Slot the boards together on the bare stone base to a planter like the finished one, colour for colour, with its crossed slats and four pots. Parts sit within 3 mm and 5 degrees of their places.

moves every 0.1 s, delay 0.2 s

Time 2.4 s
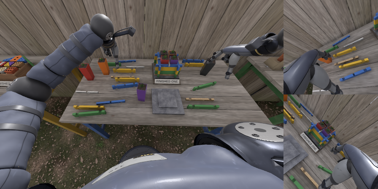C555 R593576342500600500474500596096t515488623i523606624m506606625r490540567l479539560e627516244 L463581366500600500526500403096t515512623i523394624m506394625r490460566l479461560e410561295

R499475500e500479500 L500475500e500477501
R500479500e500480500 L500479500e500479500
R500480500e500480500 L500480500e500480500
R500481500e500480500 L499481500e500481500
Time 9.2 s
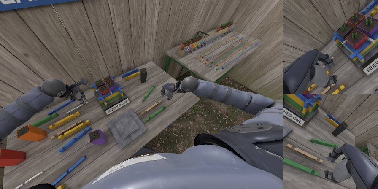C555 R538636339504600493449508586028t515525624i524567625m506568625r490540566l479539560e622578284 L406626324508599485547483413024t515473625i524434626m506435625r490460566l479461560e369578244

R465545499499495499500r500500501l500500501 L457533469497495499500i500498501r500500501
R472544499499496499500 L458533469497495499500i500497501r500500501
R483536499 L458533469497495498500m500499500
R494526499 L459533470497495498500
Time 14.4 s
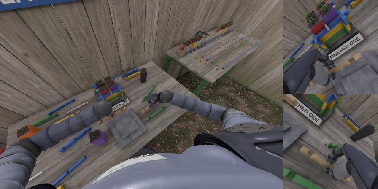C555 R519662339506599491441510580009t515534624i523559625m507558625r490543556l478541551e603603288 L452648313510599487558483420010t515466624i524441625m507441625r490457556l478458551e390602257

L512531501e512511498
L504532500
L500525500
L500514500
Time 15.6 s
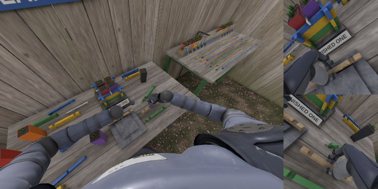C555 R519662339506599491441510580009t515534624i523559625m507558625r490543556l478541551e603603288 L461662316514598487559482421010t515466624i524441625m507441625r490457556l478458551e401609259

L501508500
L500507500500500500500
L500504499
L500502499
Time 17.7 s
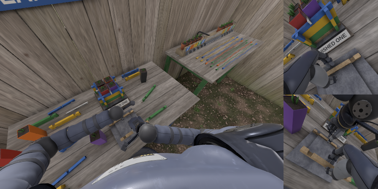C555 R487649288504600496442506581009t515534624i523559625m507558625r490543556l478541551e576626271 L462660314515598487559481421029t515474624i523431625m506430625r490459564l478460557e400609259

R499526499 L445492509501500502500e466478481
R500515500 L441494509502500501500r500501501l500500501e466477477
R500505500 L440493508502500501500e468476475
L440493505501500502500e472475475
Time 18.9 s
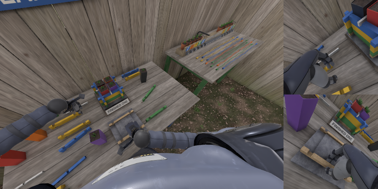C555 R483662286503600496442505581009t515534624i524559625m506558625r490543556l478541551e576627268 L390648320508599493559490420028t515474624i523432625m506432625r490460566l478461560e368580231

L442494491502500502500e493479483
L442493490
L442493489502500501500
L443494487502500502500
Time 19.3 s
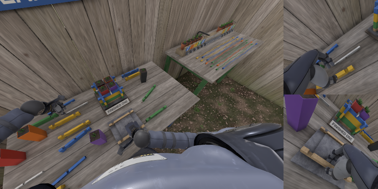C555 R483662286503600496442505581009t515534624i524559625m506558625r490543556l478541551e576627268 L365645317505600495559493420028t515474624i523432625m506432625r490460566l478461560e364572223

L443494485
L443494484501500502500
L443496483502500502500
L447507482502500502500
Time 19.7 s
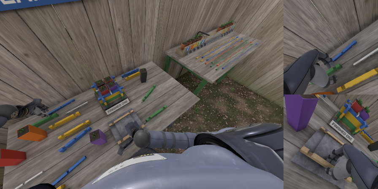C555 R483662286503600496442505581009t515534624i524559625m506558625r490543556l478541551e576627268 L336642311503600497560496420028t515474624i523432625m506432625r490460566l478461560e363566217

L452519483
L461531486501500502500
L470537488
L483534493
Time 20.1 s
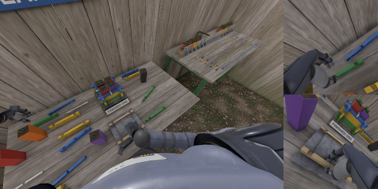C555 R483662286503600496442505581009t515534624i524559625m506558625r490543556l478541551e575627268 L315646304502600499560499420028t515474624i523432625m506432625r490460566l478461560e363568219

L494527497
L500515499
hold
hold
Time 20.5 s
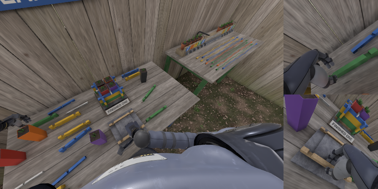C555 R483662286503600496442505581009t515534624i524559625m506558625r490543556l478541551e576627268 L307660301501600500560500420028t515474624i523432625m506432625r490460566l478461560e366577225

hold
hold
R501501500499498502500 L500507500t500496500i500504500m500505500
R502503500499497503500 L500515500
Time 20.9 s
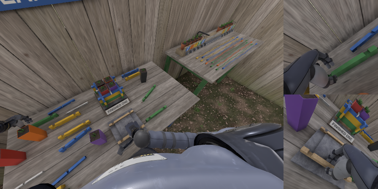C555 R483662286503600496442505581009t515534624i524559625m506558625r490543556l478541551e576627268 L307661301500600500560500420028t515474624i523432625m506432625r490460566l478461560e366578226

R501504501499498502500 L501516500t500496500i500504500m500505500
R500504500 L501511500t500496500i500504500m500505500
R500504500 L501506500t500496500i500504500m500505500
R500504500 Lt500496500i500504500m500505500
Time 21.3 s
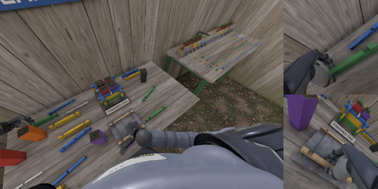C555 R483663286501600494439505579009t515534624i524559625m506558625r490543556l478541551e578626269 L307666300500600500560500420020t515471624i523435625m506437625r490460566l478461560e367581228

Lt500496500i500504500m500505500
L500500500t500501500i500504500m500500499
Li500504500m500500499
Lt500495499i500501500m500503499
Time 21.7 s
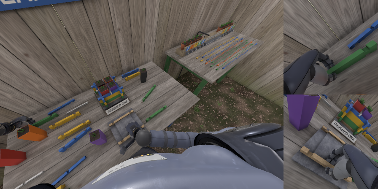C555 R483665286501600494439505579009t515534624i524559625m506558625r490543556l478541551e578626269 L307667301500600500560500420012t515468625i523440625m506441626r490460566l478461560e368582229

Rt500511496i500494498m499494498 Lt501487497i499502499m500507498r500500498l501500499
R500500501t500504499i500498499m500498499 L500499500t502481495i499505498m499509497r500500497l501500497
R499500501t500499500i500501500m500501500 L500495500t502481494i499507497m499510496r500500497
Rt500498500i499503500m500502500 L501485501500501500500i499508497m499511495r500500497l501500497e494486493
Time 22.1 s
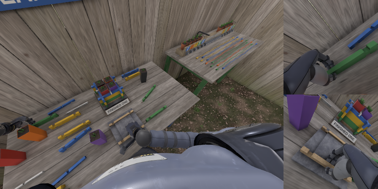C555 R483665286501600494439505579009t515534624i524559625m506558625r490543556l478541551e578626269 L307667301500600500560500420010t515467625i524442625m507442626r490460566l479461559e368583229

R499499501t500497500i499504500m500503500 L505475504500502500500r500500497
R498499503t500496500i500504500m500504500 L519475512501506500500r500500497l500500498
R497500505t500494500i500507500m500507500r500500503l500500503 L533480522501510500500
Rt500495500r500499504l500499503 L545486529500514500500r500499497l500500498
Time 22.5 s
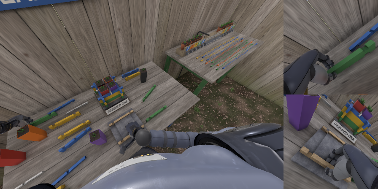C555 R483665287501600494439505579015t515531624i523562625m506561625r490543556l478541551e578626269 L308661301500600500558500419009t516466625i524442625m507443626r490460562l479461556e366577226

Rt500496500m500504500r500498507l501498506 L553490532500516499500
R501497499r500499504l500499504 L556491530500517499500r500499497l500499498
R502493498t500499500r500501503l500500503 L557491527500518499500
R503484499t500501500r500500502l500500502e501498506 L557492523501518499500e500499505
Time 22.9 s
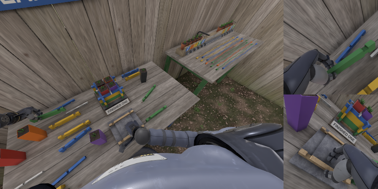C555 R482665288501600494439505579028t515525624i523568625m506568625r490541560l478540555e577627269 L326655313500600501541501409009t516466625i524442625m507443626r490460559l479460553e365574224

R505476503r500500502 L557493519501518499500t501482494r500499499l500499499e500499506
R514477512 L556494516500518499500
R526483521501500500500r500499501l501500501 L557495512500518499500
R538490529r500499501 L557494508500518499500r499499499
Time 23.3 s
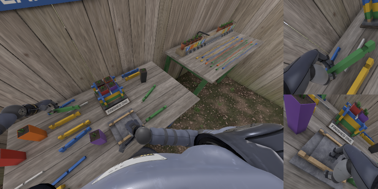C555 R483658288500600494439505579028t515525624i523568625m506568625r490541564l478540558e577626272 L351651323501600501515501401009t516466625i524442625m507443626r490459557l478459552e365573226

R546495535501500500500r500499501 L557494505500518499500
R549496538502501500500e551463512 L557494501500518499500
R549496539e549458511 L556494497500517499500
R548497539501501500500e545456507 L555495493500517499500
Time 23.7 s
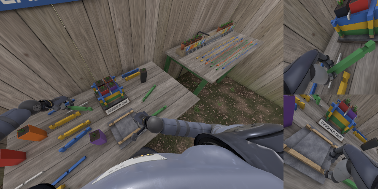C555 R498653300501600496440504580028t515525624i523568625m506568625r490540565l479539559e593617276 L376649327502600500488501401009t516466625i524442625m507443626r490458556l478459551e365575228

R548497538502501500500e541454504 L556495490500518499500
R547497537 L556495486500518499500
R544499535501501500500 L556494482500518499500
R535506528501501500500 L556495478499518499500e502503506
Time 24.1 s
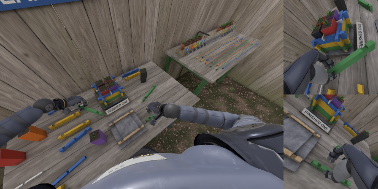C555 R519652318500600498441502580028t515525624i523568625m506568625r490540566l479539559e613598280 L401647325502600500462501408009t516466625i524442625m507443626r490458556l478459551e366577230

R524515519501500500500 L555495475499518498500e502503507
R512522509501500500500 L555495472500517498500e503505506
R504523503 L555495469500517499500
R501515500 L549497468499516499500
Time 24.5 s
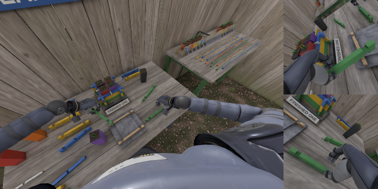C555 R535654330500600500441501581028t515525624i523568625m506568625r490540566l479539559e621585280 L425644315503600499438501422009t516466625i524442625m507443626r490458556l478459551e367578233

L541503471499513499500
L527517481500508500500
L514530490500505500500
L505532496
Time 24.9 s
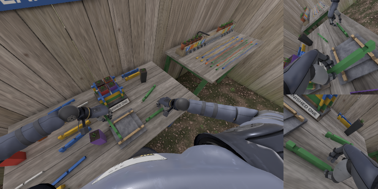C555 R536661331500600500441500581028t515525624i523568625m506568625r490540566l479539559e620588279 L449645301504600498420502439009t516466625i524442625m507443626r490458556l478459551e370584236

L501527499
L500515500
hold
hold
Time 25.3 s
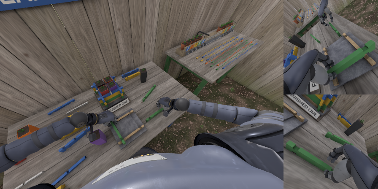C555 R536661331500600500441500581028t515525624i523568625m506568625r490540566l479539559e620588279 L451656300504600498419502442009t516466625i524442625m507443626r490458556l478459551e372589236

Lt500483494m499511495r500499500
hold
L499499501
hold
hold
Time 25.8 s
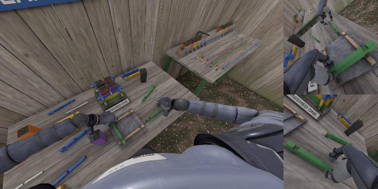C555 R536661331500600500441500581028t515525624i523568625m506568625r490540566l479539559e620588279 L451657299504600498419502442009t515466625i524442625m507443626r490457556l478459551e372589236

hold
R500508500t500505500i500495500m500495500 L500501500501502500500
R500515500 L501503500502504500500
R500515499i500495500m500495500 L501506500501503500500
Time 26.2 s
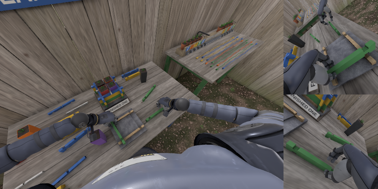C555 R536661331500600500441500581028t515526624i523568625m506568625r490540566l479539559e620588279 L451657300504600498419502442009t515466625i524442625m507443626r490457556l478459551e372589236

R500512499t500504500i500495500m500495500 L500508499
R500507499i500495500m500495500 L500506499
Rt500504500i500495500m500495500
Rt500504500i500494500m500495500
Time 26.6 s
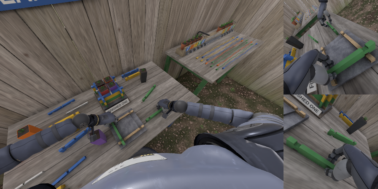C555 R536667331500600500441500581015t515531624i524561626m506561625r490540566l479539559e618591278 L451660299503600499417502445009t515466625i524442625m507443626r490457556l478459551e373590236

Rt500501500i500499500m500499500
Rt500507498i499497498m500497498r500500499
Rt501514495i499494497m500494496r500500497l500500497 L501501500
Rt502518494i499492497m499492496 L501502500
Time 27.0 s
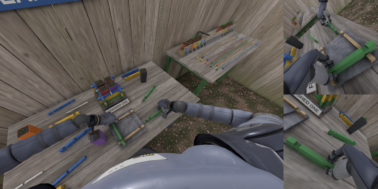C555 R536667331500600500441500581012t515532625i524558626m506558626r490540566l479539559e618591278 L451660300503600499417502445009t515466625i524442625m507443626r490457556l478459551e373590236

Rr500500497 L500504500
Ri498491497m499492496r500500497l501501498 L500506500
Rl501501498 L500508500
Rr500500497l500501498 L500508500
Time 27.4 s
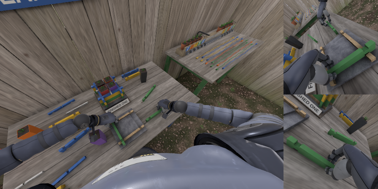C555 R536667331500600500441500581009t515534624i524558625m506558625r490540562l479540556e618591278 L451662300503600499417502445009t515466625i524442625m507443625r490457556l478459551e373590236

L500505499
Rm500492497r500501497l500500498
hold
Rt501517494l500501498
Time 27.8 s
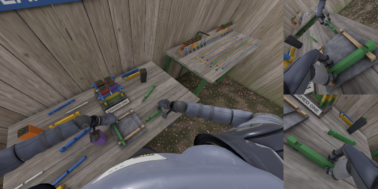C555 R536667331500600500441500581009t515534624i523558625m506558625r490540559l479541554e618591278 L451664300504600500417503445009t515466625i524442625m507443625r490457556l478459551e374592237

Rr499501499 Lt500487496i499505498m499508496
L499501499t500495499i500502500m500503499
L499499499t500501500i500499500m500499500
R500499501r500501499l500500499 Lt500502500i500498500m500498500
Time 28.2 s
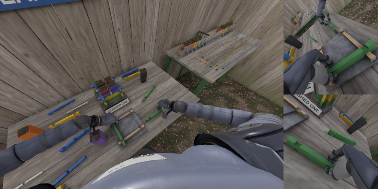C555 R536667331500600500441500581009t515534624i523558625m506558625r490541557l478542552e618591278 L451663300504600500417503445009t515467625i524442625m506443625r490457556l478459551e374592237

R500495501 L499498500t500503500i500497500m500497500
R500485500500499500500 L498488500t500504500i500496500m500496500
R500476499500497500500 L494478501501499500500i500496500m500494500r500502503l500501501
R500471500499491501500 L482478503501496500500i500497500r501503504l501502506
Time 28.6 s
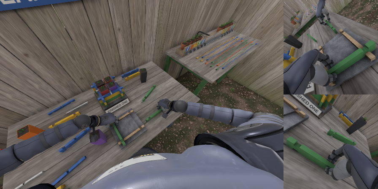C555 R536664331500600500441500581009t515534624i523558625m506558625r490542556l478542551e619590278 L451661300503600499417502445017t515470625i524438625m507439626r490457556l478459551e373590236

R500470500499483501500 L469484504500493499500i500498500r500502506
R500472500499478501500 L459493506500490499500t500500499l500501502
R500475500499478501500 L454501506501489499500l500500502
R500481501499482501500 L462505505501491500500r500500502
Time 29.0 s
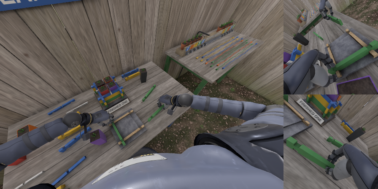C555 R536653331500600499427500569009t515534624i523558625m506558625r490542556l478542551e622581281 L441654301504600500421504439022t515472625i524435625m507435626r490460561l479461557e369585232

R500487500499487501500 L474504504500493500500r500500502
R500494500 L487502502r500500502l501500502
R500498500500498500500 Lr500500502
R500500500
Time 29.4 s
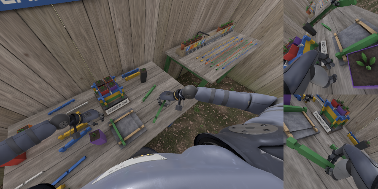C555 R536646331499600498413500549009t515534624i523558625m506558625r490542556l478542551e624573284 L426656303505600501430504429022t515472624i524435625m507435626r490460564l478461558e366578225

hold
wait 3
L501500500
hold
hold
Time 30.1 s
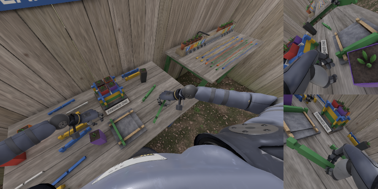C555 R536646331499600498413500549009t515534624i523558625m506558625r490542556l478542551e624573284 L426656303505600501430504429022t515472624i524435625m507435626r490460566l479461559e366578225

hold
B500500503
B500500511
B500500524
L499500499 B500500537
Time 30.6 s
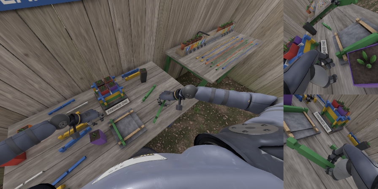C555 R536646331499600498413500549009t515534624i523558625m506558625r490542556l478542551e624573284 L427656303505600501429504429022t515472624i524435625m507435626r490460566l479461559e366579225

R498499500 B500500548
L498501499 B500500557
B500500564
R499500500 B500500570
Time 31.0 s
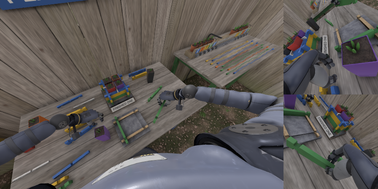C555 R536646331499600498413500549009t515534624i523558625m506558625r490542556l478542551e624573284 L426656303504600501429504429022t515472624i524435625m507435626r490460566l479461559e366578225

L500499499 B500500574
B500500576
B500500575
B500500573
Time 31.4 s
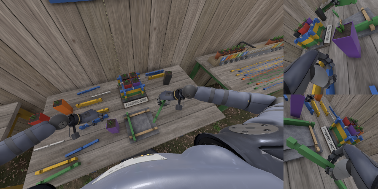C555 R535646331499600498413500549009t515534624i523558625m506558625r490542556l478542551e624573284 L426656303504600501429504429022t515472624i524435625m507435626r490460566l479461559e366578225

B500500568
B500500561
B500500553
B500500543
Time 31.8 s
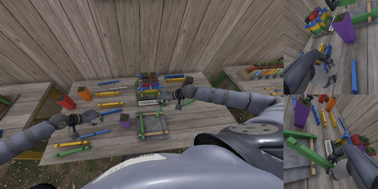C555 R536646331499600498413500549009t515534624i523558625m506558625r490542556l478542551e624573284 L426656303505600501430504429022t515472624i524435625m507435626r490460566l479461559e366578225

R501500500 L501500501 B500500532
B500500520
R502500500
R502500499 L501500500
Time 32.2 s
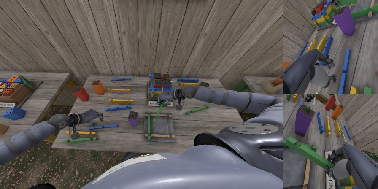C555 R536646331499600498413500549009t515534624i523558625m506558625r490542556l478542551e624573284 L426656303505600501430504429022t515472624i524435625m507435626r490460566l479461559e366578225

hold
hold
hold
hold
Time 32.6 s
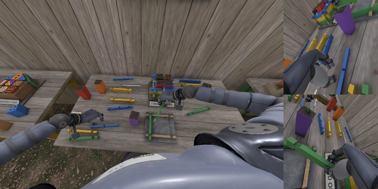C555 R536646331499600498413500549009t515534624i523558625m506558625r490542556l478542551e624573284 L426656303505600501430504429022t515472624i524435625m507435626r490460566l479461559e366579225

R506498490500494500500 L491499494500494500500
R514495479499487500500 L480498487501486500500
R522493468499481500500 L470496478502479500500
R525491462499478501500 L464494473502475499500
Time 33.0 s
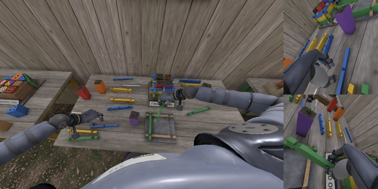C555 R537646329499600498411500545009t515534624i523558625m506558625r490542556l478542551e625571283 L425656302504600501432504427022t515472624i524435625m507435626r490460566l479461559e366578223

R521495468499481501500 L464495473502475499500
R515501477499485500500 L467496477502477500500
R511508485499489500500 L469497480502478500500
R507518491499494500500 L471497481502479500500
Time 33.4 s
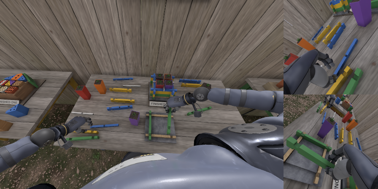C555 R546643316499600497402500518009t515534624i523558625m506558625r490542556l478542551e630558278 L410654292504600506461507408022t515472624i524435625m507435626r490460566l479461559e363567209

R504526495499497500500 L473497481501480501500
R501527498t503517494r500501500 L476502484501483501500
R501524499 L481510487502486500500
R500516499 L487518491501491500500
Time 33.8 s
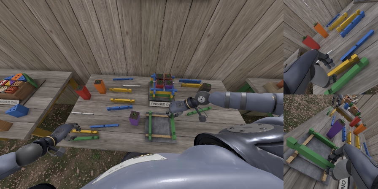C555 R550650310499600496400500507009t515534624i523558625m506558625r490542556l478542551e630559277 L397652283501600509492509401022t515472624i524435625m507435626r490460566l479461559e363555202

R500506500 L494522496500495500500
L499517499
hold
R500500500 L500501500
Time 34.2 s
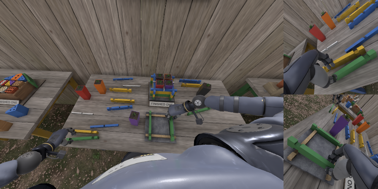C555 R550657310499600496400500507009t516534624i523558625m506558625r490543556l478542551e629564278 L391659279499599510506510401022t515472624i524435625m507435626r490460566l479461559e363557202

L500500500
hold
R499501500501498500500 L500504500
R499502500502496500500t501516494 L500510499
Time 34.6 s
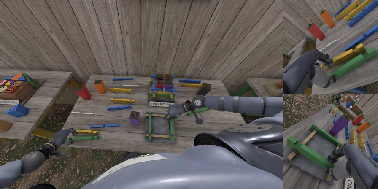C555 R550657310500600496400500507009t516534624i524558625m506558625r490543556l478542551e629564278 L391661279499599510506510401022t515472624i524435625m507435626r490460566l479461559e363558202

R499505500501496500500 L501513499
R499508500 L501513500
R500508500 L500509500
hold
